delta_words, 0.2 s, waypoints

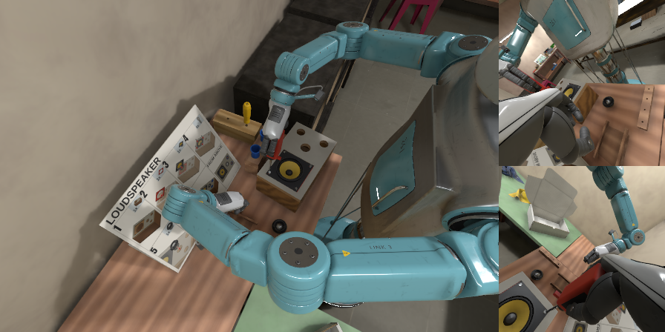R 72 651 442, -2 100 -3, -46 -4 -89, 35, tips 15 19 124, 20 69 125, 4 70 125. L -47 731 262, 0 100 0, -83 0 -55, 5, tips 17 -33 107, 18 -61 108, 6 -44 74. Base. Camera 1734, 0 87 50, 100 0 0

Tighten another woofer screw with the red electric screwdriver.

R down 6 tipaway 0 close 15t502537488i500475491m500485494 L right 0 cw 1 close 1t501500500i500500500m500500500 B500500500
